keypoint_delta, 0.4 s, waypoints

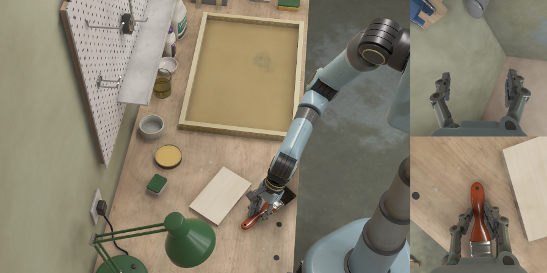R 169 1668 921, -29 93 -23, -61 0 80, 24. L 614 1449 383, -77 50 -40, 61 37 -70, 104. Camera 1684, 0 80 60, 100 0 0

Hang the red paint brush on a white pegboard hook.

R494474497479499522509499485 L500500500
